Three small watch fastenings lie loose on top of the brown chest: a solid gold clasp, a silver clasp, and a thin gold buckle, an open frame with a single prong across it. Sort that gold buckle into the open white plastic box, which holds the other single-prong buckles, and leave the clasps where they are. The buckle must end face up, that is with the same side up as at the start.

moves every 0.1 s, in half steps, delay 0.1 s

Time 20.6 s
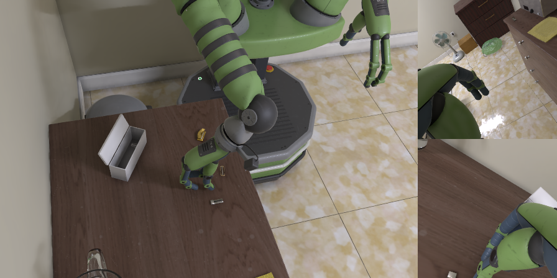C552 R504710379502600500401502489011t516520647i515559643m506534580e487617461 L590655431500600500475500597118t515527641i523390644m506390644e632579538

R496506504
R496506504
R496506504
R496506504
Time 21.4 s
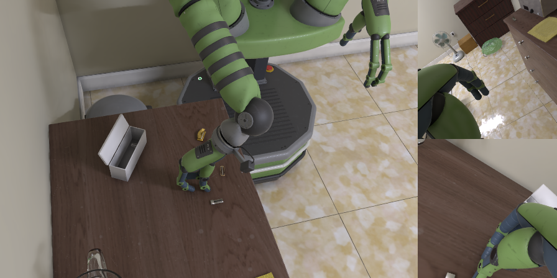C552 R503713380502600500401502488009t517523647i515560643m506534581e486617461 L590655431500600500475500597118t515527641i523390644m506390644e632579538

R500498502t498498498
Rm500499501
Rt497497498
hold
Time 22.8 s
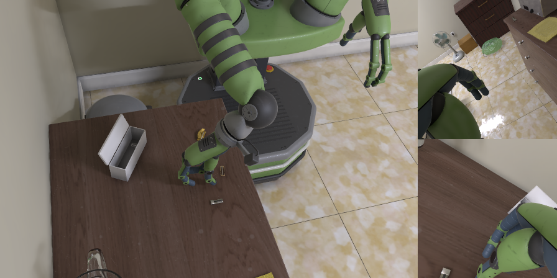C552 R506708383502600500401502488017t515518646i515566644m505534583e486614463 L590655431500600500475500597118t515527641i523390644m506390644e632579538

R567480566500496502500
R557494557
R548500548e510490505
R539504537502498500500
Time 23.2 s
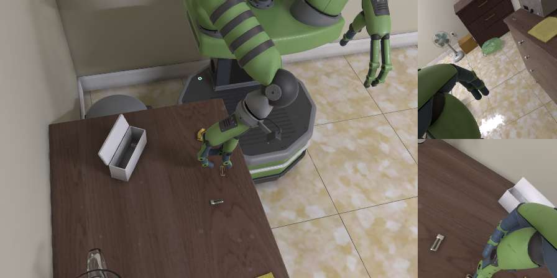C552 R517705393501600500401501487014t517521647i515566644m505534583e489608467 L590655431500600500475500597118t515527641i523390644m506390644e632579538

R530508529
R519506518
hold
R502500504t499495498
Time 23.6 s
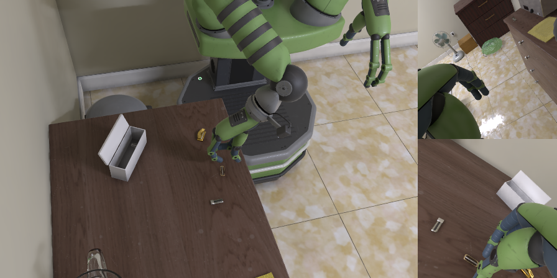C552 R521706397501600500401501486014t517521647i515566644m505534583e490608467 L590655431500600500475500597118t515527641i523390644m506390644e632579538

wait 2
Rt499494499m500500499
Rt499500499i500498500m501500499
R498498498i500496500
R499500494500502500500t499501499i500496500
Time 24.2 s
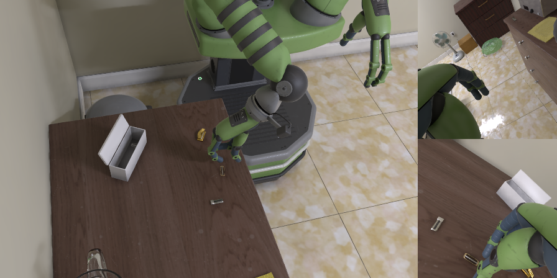C552 R521706398501600501401501486012t517522647i516565644m506534582e491608467 L590655431500600500475500597118t515527641i523390644m506390644e632579538

R497504492500504500500i499500500
R497504492i500498500
R497504492498504500500
R497504490498504498500
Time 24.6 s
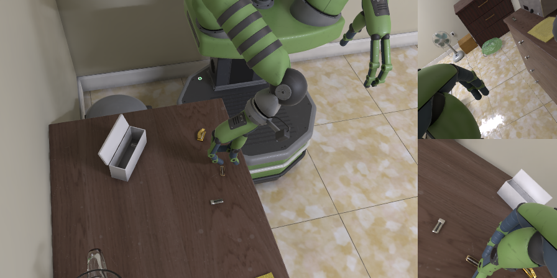C552 R521707396501600501401501488009t517524647i515562644m506534582e491609466 L590655431500600500475500597118t515527641i523390644m506390644e632579538

R497506490
R495506492500504500500m500500501
R495506494500504500500
R495506494500506500500
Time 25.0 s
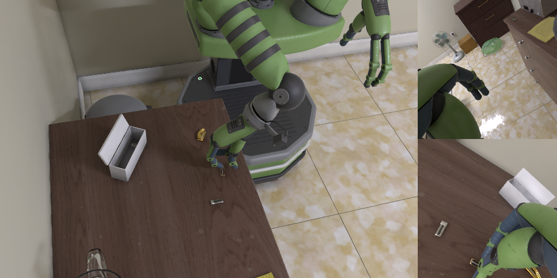C552 R520708394502600500401502490008t517524647i516561644m506534582e491610465 L590655431500600500475500597118t515527641i523390644m506390644e632579538

R495506494
R494508496500504500500
R496508500t499497498
R496508504
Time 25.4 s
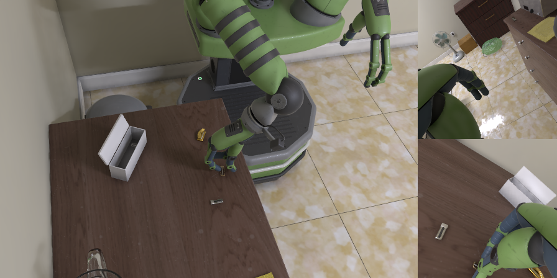C552 R519710393502600500400502492008t517525647i516561644m506535582e491611464 L590655431500600500475500597118t515527641i523390644m506390644e632579538

R496506504
R496506504
R498506504
R498506504
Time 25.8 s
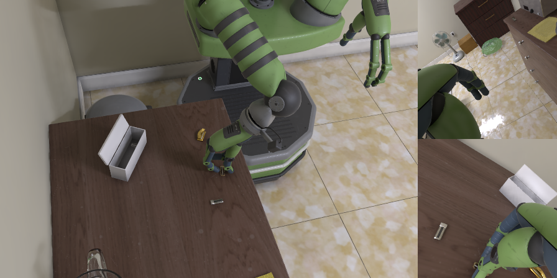C552 R518711393502600500400502493006t517527646i516561644m506535582e491612464 L590655431500600500475500597118t515527641i523390644m506390644e632579538

R498506504
R496506504
R496508504
R496508504t498494498
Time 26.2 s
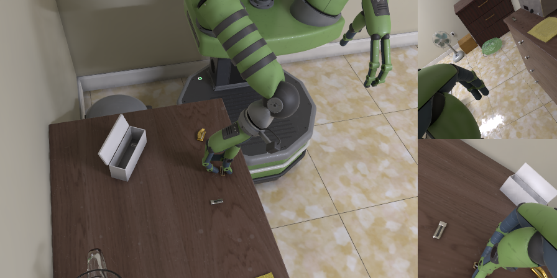C552 R518713393502600500400502493006t517527646i516561644m506535582e491612463 L590655431500600500475500597118t515527641i523390644m506390644e632579538

R502498502t497493498
Rt497492499i499500501
hold
Rt497492498
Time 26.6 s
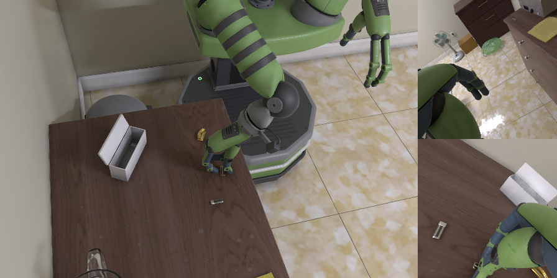C552 R518713393502600500400502493008t516524647i515560644m506535582e491612463 L590655431500600500475500597118t515527641i523390644m506390644e632579538

Rt497493498
hold
Rt497493498
Rt498493498m499500501
R500500502t499501498i500495499
Rt500504498i500494499
Rt500505499i500494500m501500500
Rt500504499i500495500m501499499
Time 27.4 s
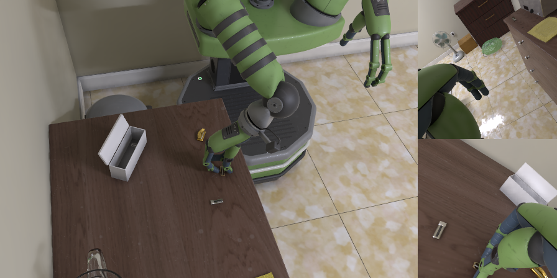C552 R518713393502600500400502493003t516528646i515557644m505534583e491612463 L590655431500600500475500597118t515527641i523390644m506390644e632579538

Ri500495500
Rt499502499i500497499
Rt499505500i501496498m500500496
hold
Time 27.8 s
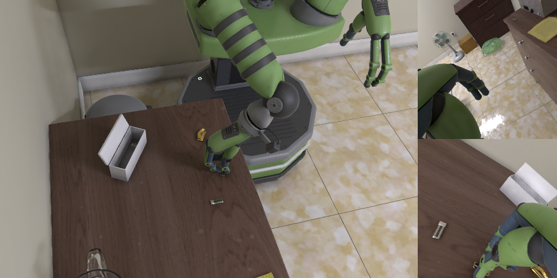C552 R518713393502600500400502493000t516532646i515552644m506534582e491612463 L590655431500600500475500597118t515527641i523390644m506390644e632579538

R504500502i500497499m500500496
R514500505500494500500m500500496
R525500508500486500500
R539500511500474500500m501500496
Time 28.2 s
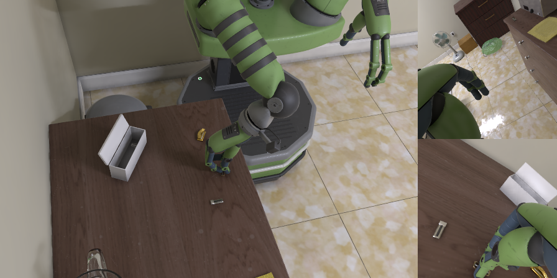C552 R518713393502600500400502493000t516533646i516550643m506535580e491612463 L590655431500600500475500597118t515527641i523390644m506390644e632579538

R547500514498468500500
R551500516498466500500
R547500516500468500500m500500496
R541500513500478500500
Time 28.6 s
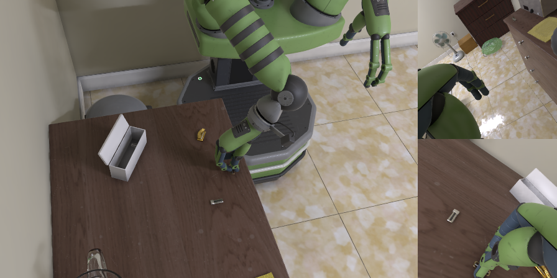C552 R525713395502600500403502476000t516534646i515551643m507535579e493610465 L590655431500600500475500597118t515527641i523390644m506390644e632579538

R533500511
R521500508
hold
hold
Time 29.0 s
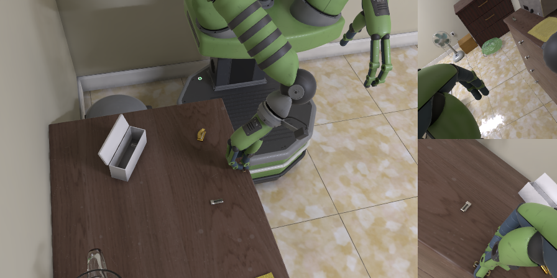C552 R531713397502600500406502467000t516534646i515551643m507535578e495609465 L590655431500600500475500597118t515527641i523390644m506390644e632579538

hold
R506500504500498500500
R512500505
R514500505499498506500
R512502505497500512500
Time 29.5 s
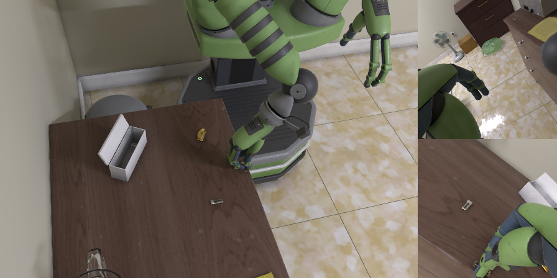C552 R532713397502600500406502466000t516534646i515551643m507535578e495609465 L590655431500600500475500597118t515527641i523390644m506390644e632579538

R512502505492500521500e535514485
R514504505489500531500e550520482
R515506507485500539500
R517506507484500545500
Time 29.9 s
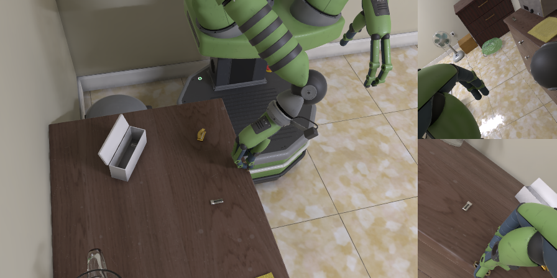C552 R533713398492600497406491466000t516534646i515551643m507535578e500611463 L590655431500600500475500597118t515527641i523390644m506390644e632579538

R517508507484500545500
R515508507484500545500
R513508507485500541500
R511508507487500537500
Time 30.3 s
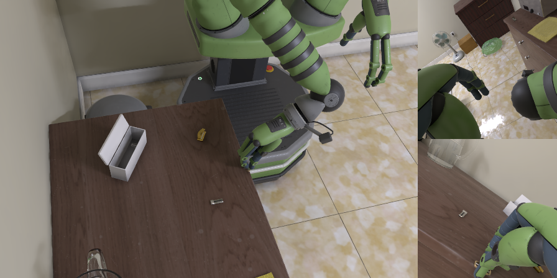C552 R535714398467594489412465468000t516534646i515551643m507535578e513615460 L590655431500600500475500597118t515527641i523390644m506390644e632579538

R508504505490500527500e562520497
R504496502e546504506
R500482502497500508500
R494468501500498502500
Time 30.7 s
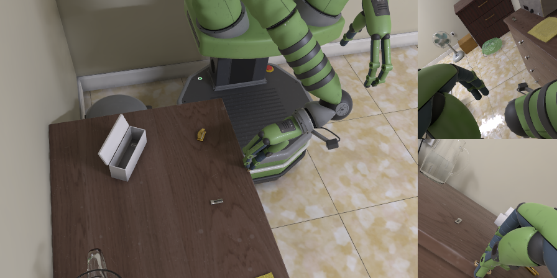C552 R535714398451586483420448471000t516534646i515551643m507535578e524619460 L590655431500600500475500597118t515527641i523390644m506390644e632579538

R474448500500490496500
R448434500503482490500
R418424501507472485500
R399424506510466481500
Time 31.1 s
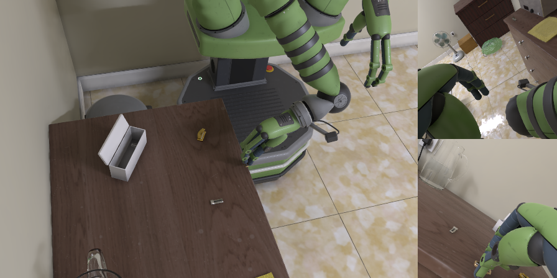C552 R532707398453586481420449467000t516534646i515551643m507535578e520612464 L591655431500600500475500597118t515527641i523390644m506390644e632579538

R391432509512462479500
R391442511514460479500
R393450511514458479500
R393456511516458479500
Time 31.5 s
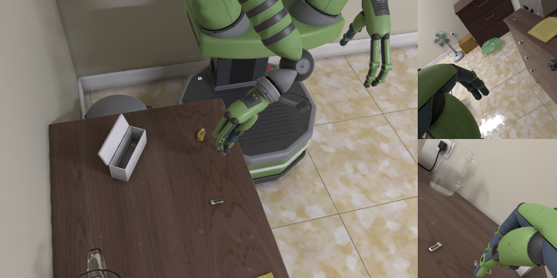C552 R515696398468592478424461447000t516534646i515551643m507535578e498596478 L590655431500600500475500597118t515527641i523390644m506390644e632579538

R393462511516460481500
R395466511517460483500
R395472511519460484500
R393474511519458486500
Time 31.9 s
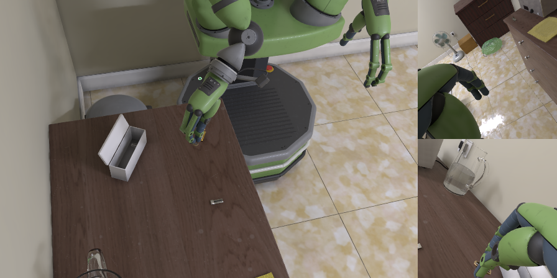C552 R500690400482596481434473429000t516534646i515551643m507535578e481586496 L590655431500600500475500597118t515527641i523390644m506390644e632579538

R391478511519460486500
R391482511519462488500
R397486509517466489500
R403490508515468491500
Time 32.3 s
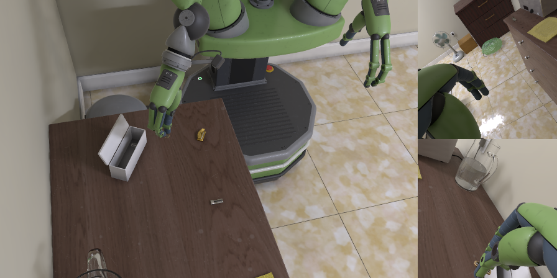C552 R480687402495599491454490412000t516534646i515551643m507535578e473583510 L590655431500600500475500597118t515527641i523390644m506390644e632579538

R411492507514472495500
R421494505510478497500
R437496505508482497500
R461500505
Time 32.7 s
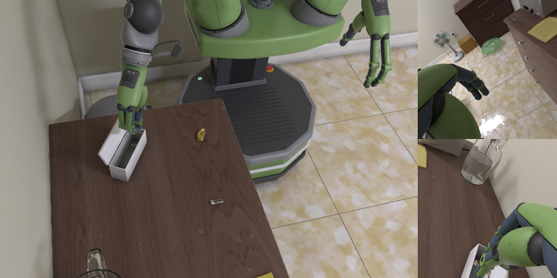C552 R464685404500600499469499405000t516534646i515551643m507535578e469583513 L590655431500600500475500597118t515527641i523390644m506390644e632579538

hold
R498498504
hold
hold
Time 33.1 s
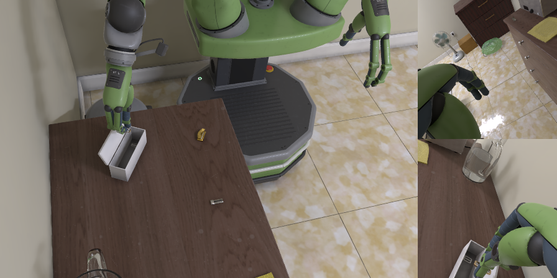C552 R459686404501600501473501404000t516534646i515551643m507535578e468584512 L590655431500600500475500597118t515527641i523390644m506390644e632579538

R504516498502500502500
R507534493
R509558491
R506568495
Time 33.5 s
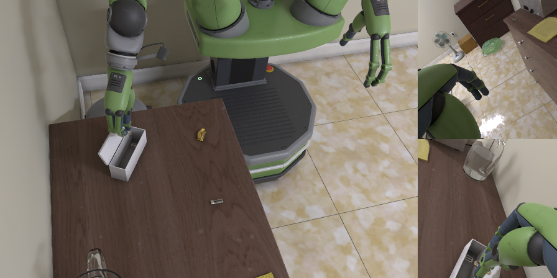C552 R460689403500600502473502404000t516534646i515551643m507535577e467585511 L590655431500600500475500597118t515527641i523390644m506390644e632579538

R502570500
R502566502
R502560500e497518464
R502558502
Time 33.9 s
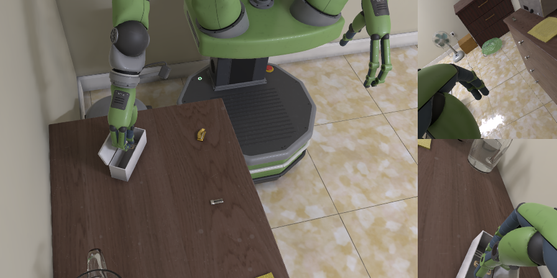C552 R460701403500600502473502404000t516534646i515551643m507535577e467588504 L590655431500600500475500597118t515527641i523390644m506390644e632579538

R502550502
R502538502
R502526502
R502518502
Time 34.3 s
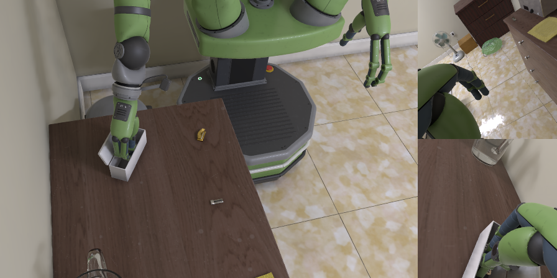C552 R460710402500600502473502404000t516534646i515551643m507535577e467590499 L590655431500600500475500597118t515527641i523390644m506390644e632579538

hold
hold
hold
hold
Rt499502500i500498500m500500498
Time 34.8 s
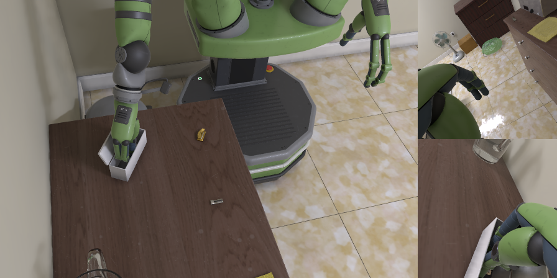C552 R460712403500600502473502404000t516534646i515551643m507535577e468591497 L590655431500600500475500597118t515527641i523390644m506390644e632579538

Rt499500500i500501500m500500499
R500496502t500499500m500500499
Rt500498500i500502499m500500499
Rt500497500i500502500m500500499
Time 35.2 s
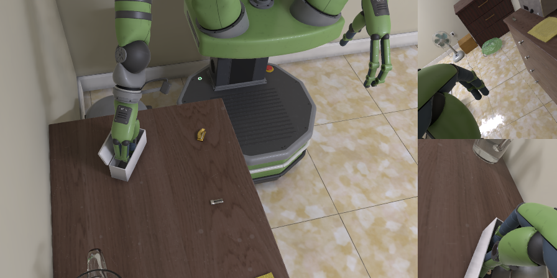C552 R460712403500600502473502404000t517534646i515552644m506535578e468591497 L590655431500600500475500597118t515527641i523390644m506390644e632579538

Rt499495500i500503500
Rt499494500m500499501
Rt498495500
Rm500499502
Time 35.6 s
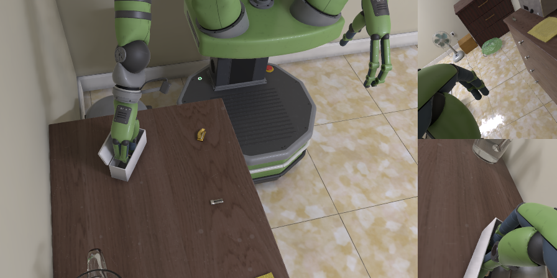C552 R460712403500600502473502404000t517530646i515555643m506535579e468591497 L590655431500600500475500597118t515527641i523390644m506390644e632579538

Rt498497500
Ri500500501
hold
R502490502m500500501
R502480502
R502464502t499494500i500505500
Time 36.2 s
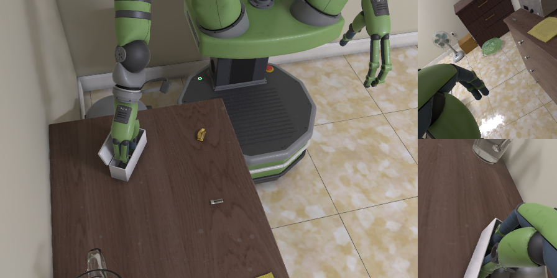C552 R460711403500600502473502404002t516528646i515556644m506533581e468591497 L590655431500600500475500597118t515527641i523390644m506390644e632579538

R502446502t499488499i500510499
R500424502t499483499i500515500
R502408500
R502396504
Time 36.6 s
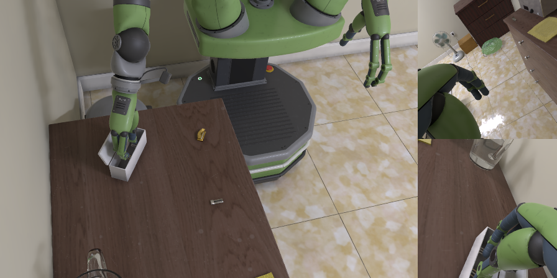C552 R460704403500600502473502404015t517519647i515566644m506533582e467589502 L590655431500600500475500597118t515527641i523390644m506390644e632579538

R503394508
R506396519
R509402533
R513418541m500501500
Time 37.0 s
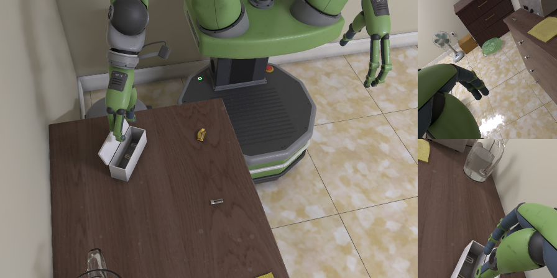C552 R460685404500600502473502404025t517513646i516572644m506533582e468584511 L590655431500600500475500597118t515527641i523390644m506390644e632579538

R512438543
R511462535
hold
hold
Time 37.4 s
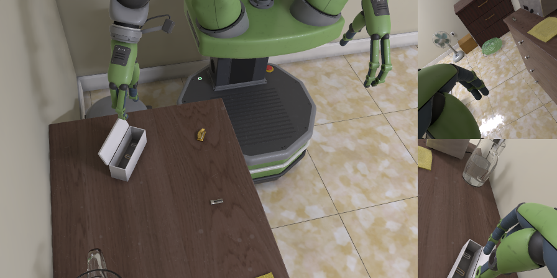C552 R462675410500600502473502404025t516512646i516572644m506533582e470581522 L590655431500600500475500597118t515527641i523390644m506390644e632579537

hold
R502498502
hold
hold
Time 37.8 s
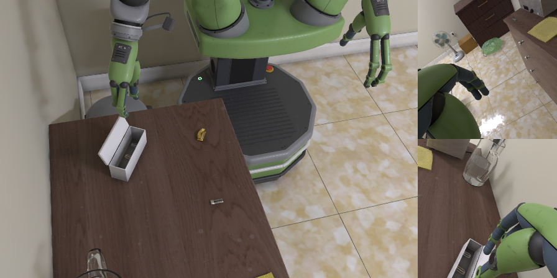C552 R462674411500600502473502404025t516512646i516572644m506533582e470580523 L590655431500600500475500597118t515527641i523390644m506390644e632579537

hold
hold
hold
hold
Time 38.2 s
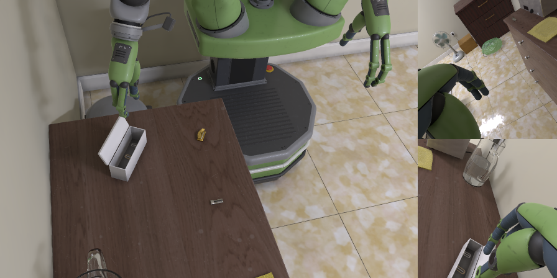C552 R462674411500600502473502404025t516512646i516572644m506533582e470580523 L590655431500600500475500597118t515527641i523390644m506390644e632579537

Rm501500499
hold
hold
Rt498497500
hold
Rt498498499m500501500
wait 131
Rt499497499
done
